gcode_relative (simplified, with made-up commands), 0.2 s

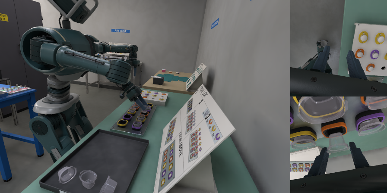R 461 -9 75, 70 -14 -70, 20 98 0, 47. L 330 449 172, 0 1 -100, 94 -35 -1, 38. Base. Camera 468 -856 414, -1 95 -31, 100 3 7

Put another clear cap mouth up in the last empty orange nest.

T1 G91 G1 X0.2 Y-0.8 Z-17.8 A0.0 B0.0 C0.0 S43.2
